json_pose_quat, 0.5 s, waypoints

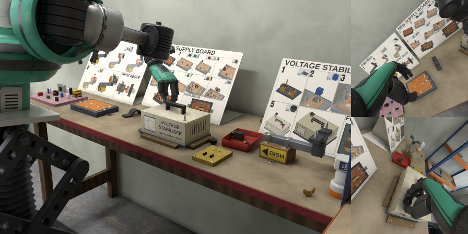R 553 -87 828, 2 -1 -100, -18 -98 0, 18, tips 14 29 124, 24 61 126, 6 62 125, -10 43 56, -22 42 51. L 448 244 953, 0 0 -100, -100 1 0, 43, tips 15 -18 124, 24 -76 126, 6 -76 125, -10 -40 66, -22 -39 60. Base. Camera -419 -915 1192, 73 60 -32, 64 -77 1
{"right": {"position": [0.553, -0.087, 0.828], "rotation": [0.003, 0.996, -0.092, 0.009], "gripper": 0.018, "thumb": [0.014, 0.029, 0.124], "index": [0.024, 0.061, 0.126], "middle": [0.006, 0.062, 0.125], "ring": [-0.010, 0.043, 0.056], "little": [-0.022, 0.042, 0.051]}, "left": {"position": [0.448, 0.244, 0.953], "rotation": [0.002, 0.705, -0.709, -0.002], "gripper": 0.043, "thumb": [0.015, -0.018, 0.124], "index": [0.024, -0.076, 0.126], "middle": [0.006, -0.076, 0.125], "ring": [-0.010, -0.040, 0.066], "little": [-0.022, -0.039, 0.060]}, "base": [0.000, 0.000, 0.000]}

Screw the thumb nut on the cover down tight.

{"right": {"position": [0.554, -0.086, 0.829], "rotation": [0.000, 0.993, 0.120, 0.002], "gripper": 0.022, "thumb": [0.013, 0.026, 0.124], "index": [0.024, 0.064, 0.126], "middle": [0.006, 0.065, 0.125]}, "left": {"position": [0.449, 0.244, 0.953], "thumb": [0.015, -0.019, 0.125], "ring": [-0.010, -0.039, 0.066], "little": [-0.021, -0.039, 0.059]}}
